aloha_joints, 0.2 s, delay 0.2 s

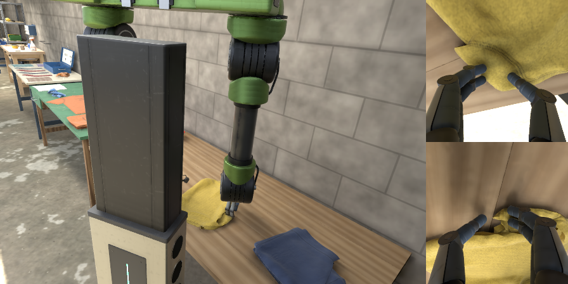R joints -18 -7 76 -29 -36 -136, 440 -137 24, 1 0 -100, -99 14 -1, 36, tips 0 -27 145, 12 26 147, -12 26 146. L joints -3 -3 74 23 -99 36, 376 162 30, 8 1 -100, -81 -58 -7, 36, tips 0 27 145, 12 -26 147, -12 -26 147. Torso joints 836. Base. Camera -633 -384 850, 87 31 -39, 36 -93 7
[-0.059, -0.046, 1.298, 0.407, -1.730, 0.624, 0.29, 0.000, 0.027, 0.145, 0.012, -0.026, 0.147, -0.012, -0.026, 0.147, -0.314, -0.116, 1.335, -0.505, -0.627, -2.367, 0.28, 0.000, -0.027, 0.145, 0.012, 0.026, 0.147, -0.012, 0.026, 0.146, 0.836, 0.000, 0.000, 0.000]

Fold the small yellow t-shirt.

[-0.060, -0.041, 1.289, 0.407, -1.727, 0.622, 0.29, 0.000, 0.028, 0.145, 0.012, -0.026, 0.147, -0.012, -0.027, 0.147, -0.314, -0.112, 1.321, -0.511, -0.617, -2.359, 0.28, 0.000, -0.027, 0.145, 0.012, 0.026, 0.147, -0.012, 0.026, 0.146, 0.836, 0.000, 0.000, 0.000]
